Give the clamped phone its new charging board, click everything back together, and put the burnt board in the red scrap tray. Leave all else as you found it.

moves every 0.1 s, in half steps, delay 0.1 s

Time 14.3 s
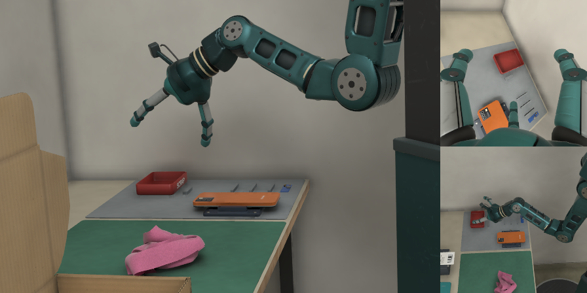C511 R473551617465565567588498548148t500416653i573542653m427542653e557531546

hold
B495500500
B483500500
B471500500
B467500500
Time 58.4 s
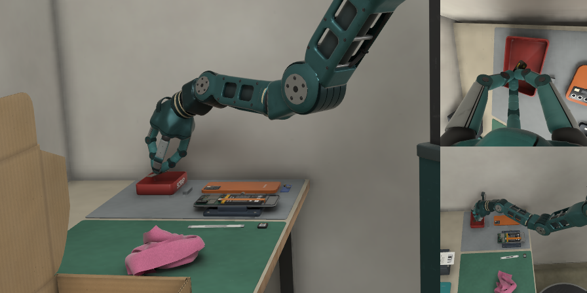C511 R461582641463588529569547446001t500493652i508505653m492505653e538534565

R500538500
R500532500
R500520500
hold
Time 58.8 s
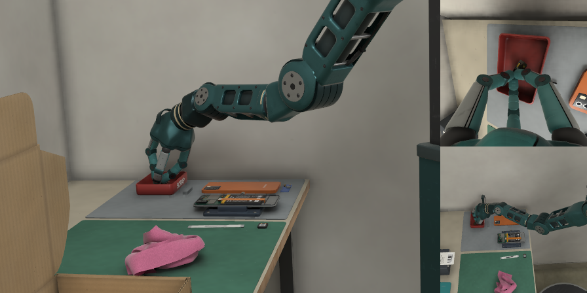C511 R461589641464589529570546445001t500493652i508505653m492505653e537533566

hold
hold
hold
hold
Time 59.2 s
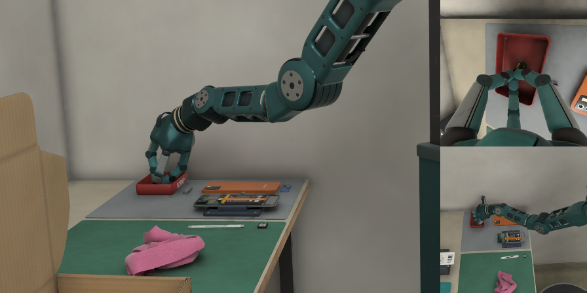C511 R461590641464589529570546445001t500493652i508505653m492505653e537533566

hold
R500498500
Rt500500499i497499498m502499498
R500498500t500496500i501501499m499501499
Rt500493500i504502499m496503499
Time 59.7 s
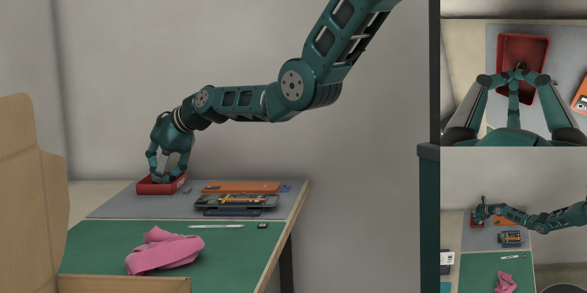C511 R461589641464589529570546445002t500492652i508505652m492505652e537533566

Ri505503500m495503500
hold
R500496500t500498500m498501501
R504480499
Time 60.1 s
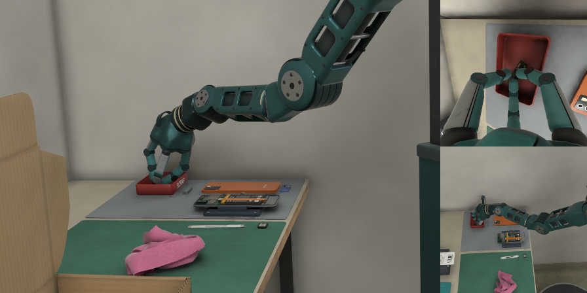C511 R461589641464589529570546445013t500486652i513507652m487507652e537533566

R512464497500498500500
R546466493500492500500
R582476487500486500500
R603488483501482502500
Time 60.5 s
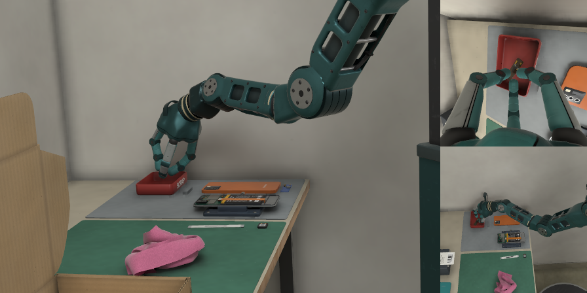C511 R470583639462589527573546449013t500485652i513508652m487507653e545539562

R609494481501480502500
R609500481498480501500
R609502481498480499500
R609502481499480498500
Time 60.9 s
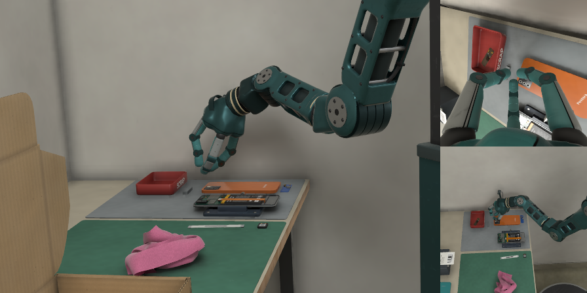C511 R493582635458588522579547460013t500485652i513508652m487507653e559546556

R609502481500478500500
R609502481498478501500
R610502483498480501500
R608504484499480498500
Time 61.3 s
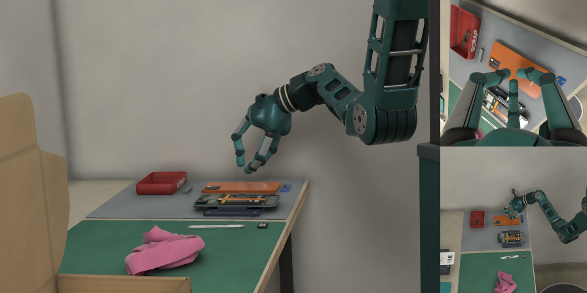C511 R516582631455588515584547472013t500485652i513508652m487507653e568548552

R598510485499482498500
R566524489498488499500
R532534495
R510524499
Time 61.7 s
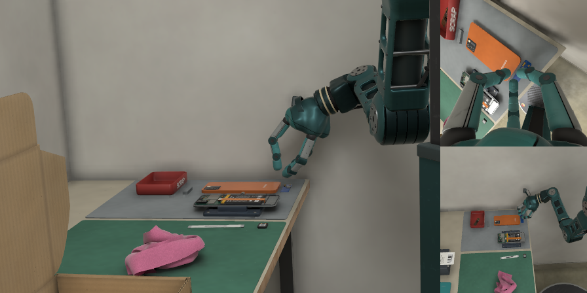C511 R530586628454588511586547480014t500485652i513508652m487507653e573548552

hold
R500502500500500500500
hold
hold
R500506500
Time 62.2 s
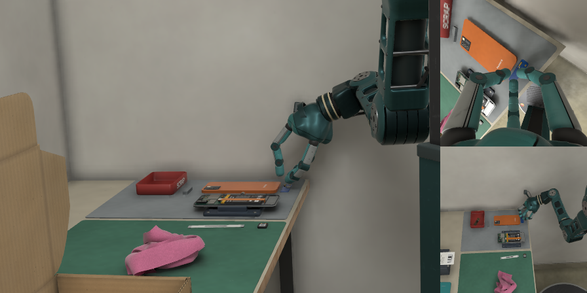C511 R530587628454588511586547480014t500485652i513508652m487507653e573548552

R498514499
R498518499
R500516500
hold
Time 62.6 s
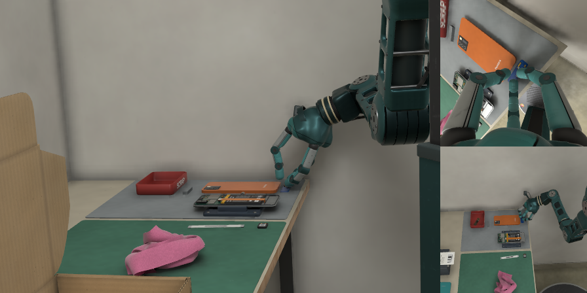C511 R530590628454588511586547480014t500485652i513508652m487507653e573548552

R500502500
hold
Rt500505500i496498500m505497500
hold
Ri496498500
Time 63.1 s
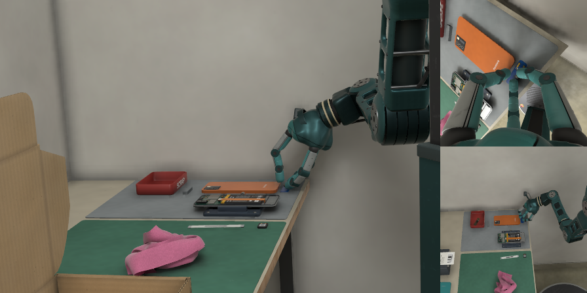C511 R530591628454588511586547480010t500487652i512507653m489506653e573548552

Rt500505500i495497500m505497500
Rt500504500m505497500
Rt500505500i495497500
Rt500501499i497498498m504498497
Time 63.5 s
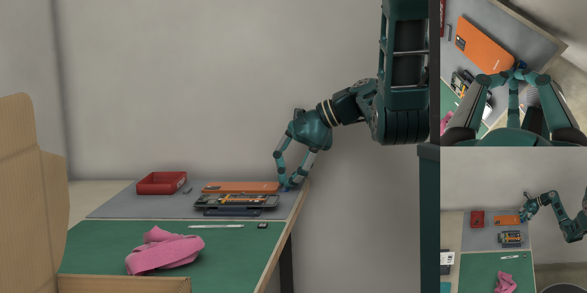C511 R530591628454588511586547480001t500492653i509505654m493504654e573548552

Rt500503498i495497496m506497496
hold
hold
hold
R500490500
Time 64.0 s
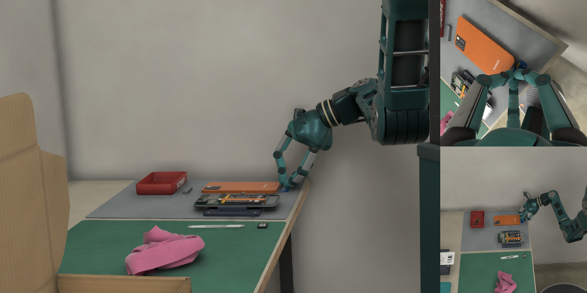C511 R530591628454588511586547480001t500492652i509505653m493504654e573548552

R500480500
R500474500
R500474500
R500482500
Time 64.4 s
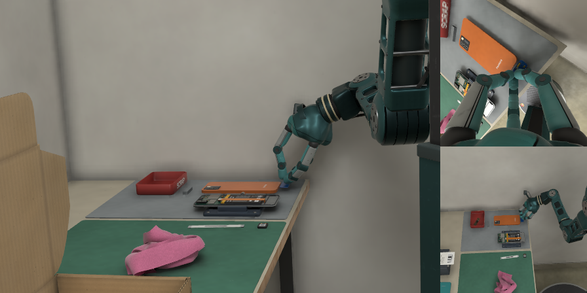C511 R530587628454588511586547480001t500492652i509505653m493504654e573548552

R500494500
hold
hold
R497490490
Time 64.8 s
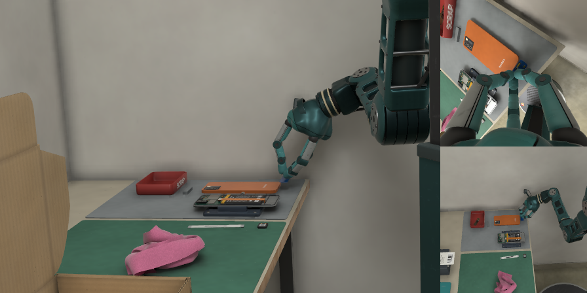C511 R530585628454588511586547480001t500492652i509505653m493504654e573548552

R492480473502500499500
R483484442504498499500
R478492417508498498500
R474496401508498498500
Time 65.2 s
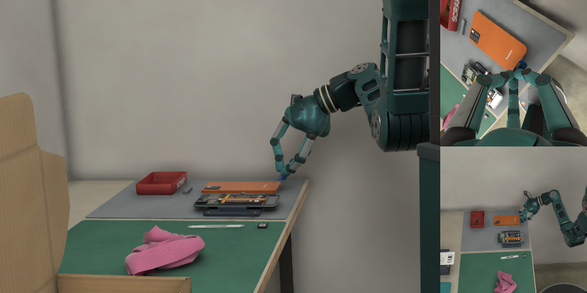C511 R527582617455588513587547482001t500492652i509505653m493504654e572551541

R473498398508498498500
R474502401508496500500
R476506409508496500500
R484514436
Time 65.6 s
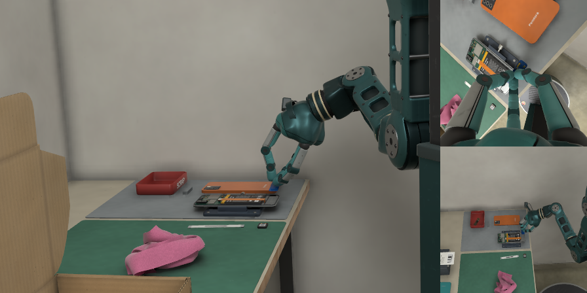C511 R522583596456588518588546487001t500492652i509505653m493504654e574552520

R490520463
R496516487500500500500
hold
hold
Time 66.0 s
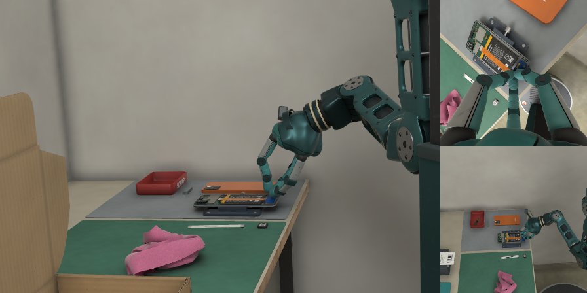C511 R520586591456588519588546487001t500492652i509505653m493504654e575552514

hold
hold
R498502501
R499506502500502500500
R499508502
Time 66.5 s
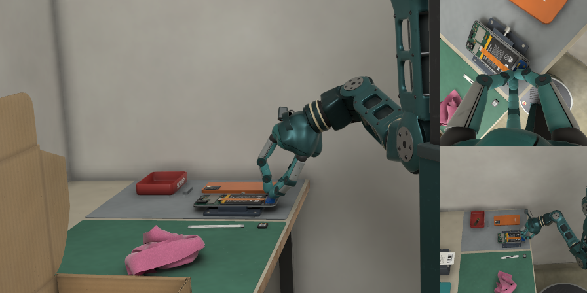C511 R520586592456588519588546487001t500492652i509505653m493504654e575552515

hold
R499504496
hold
R499502498494500502500
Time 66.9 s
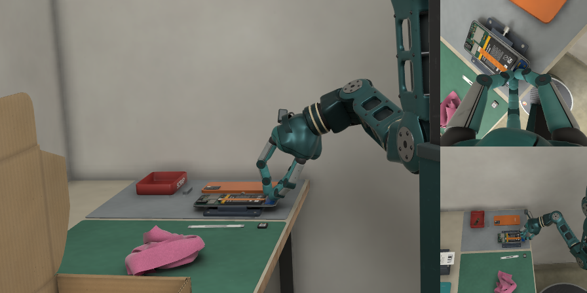C511 R520587591456588519588546486001t500492652i509505653m493504653e576552514

R502502501488500503500
R503502503487500504500
R501502504487500504500
R501502504
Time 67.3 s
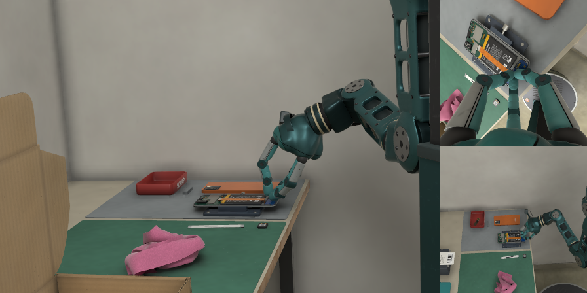C511 R520587592454588511586547482001t500492652i509505653m493504653e574552517

hold
R499502502
hold
hold
